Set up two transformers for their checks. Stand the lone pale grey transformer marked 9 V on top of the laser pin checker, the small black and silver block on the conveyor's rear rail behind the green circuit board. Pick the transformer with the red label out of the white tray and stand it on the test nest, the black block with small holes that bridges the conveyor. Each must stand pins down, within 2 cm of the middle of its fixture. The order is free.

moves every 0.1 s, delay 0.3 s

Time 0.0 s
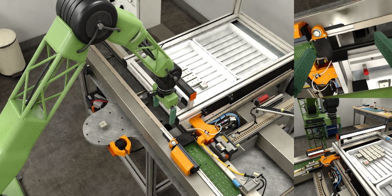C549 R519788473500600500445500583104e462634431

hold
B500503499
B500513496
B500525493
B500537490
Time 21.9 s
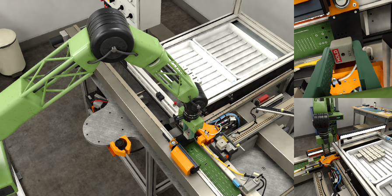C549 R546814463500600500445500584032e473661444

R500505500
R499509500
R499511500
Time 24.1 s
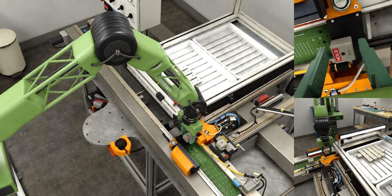C549 R545817463500600500445500584050e475663445

R493456491
R489457488
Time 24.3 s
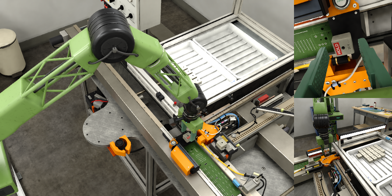C549 R545813463500600500445500584050e473661444

R488463486
R488468485
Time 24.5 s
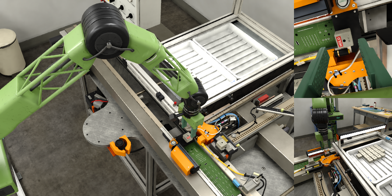C549 R544801461500600500445501584050e466651442

R491476488
R494484492
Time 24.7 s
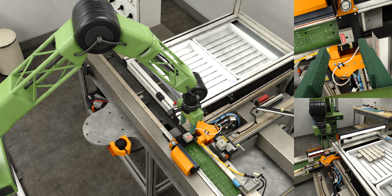C549 R542792458501600500445500584050e461645439

R497492496
R499497498
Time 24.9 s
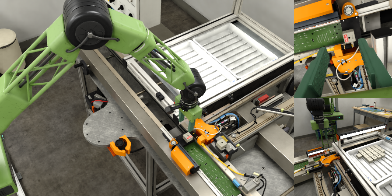C549 R539785455501600500445501584050e458641437

hold
hold
